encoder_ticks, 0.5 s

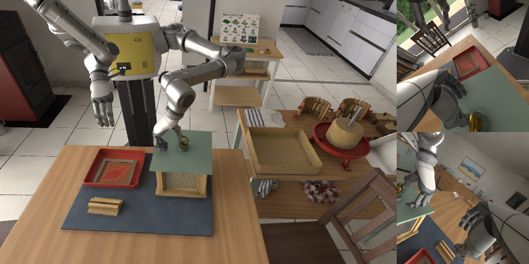R joints 135 46 -125 135 -131 63 -48, 536 -119 326, 32 -1 -95, 95 -2 32, 39, tips 14 23 134, 25 78 135, 7 78 135, -12 79 132. L joints 82 47 -70 99 101 -75 -32, 631 96 250, 5 33 -94, 15 93 33, 42, tips 14 -20 134, 25 -78 135, 7 -78 135, -11 -79 131. Torso joints 719. Base. Camera 1247 -19 859, -71 25 -66, 29 95 6
3588,2573,628,3579,553,2764,1504,39,14,23,134,25,78,135,7,78,135,-12,79,132,2981,2580,1247,3177,3196,1192,1687,42,14,-20,134,25,-78,135,7,-78,135,-11,-79,131,719,0,0,2048

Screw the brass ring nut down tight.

3587,2573,627,3577,553,2763,1503,39,14,23,134,25,79,135,7,79,135,-12,80,132,2961,2646,1244,3235,3152,1234,1867,37,14,-25,134,25,-78,135,7,-78,135,-11,-79,131,719,0,0,2048
